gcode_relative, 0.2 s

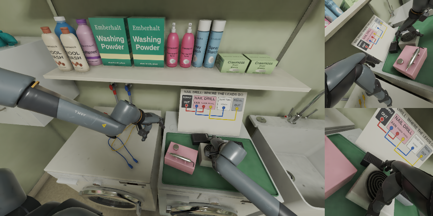R 543 -126 70, 0 -1 -100, 99 16 0, 96, tips 17 -29 113, 31 122 113, 6 123 115, -20 122 112. L 472 186 216, 0 1 -100, -88 47 0, 96, tips 17 13 122, 29 -106 123, 6 -107 125, -18 -107 121. Base. Camera 130 26 703, 71 23 -66, 31 -95 0

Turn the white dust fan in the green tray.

T1 G91 G1 X0.1 Y-0.2 Z-3.9
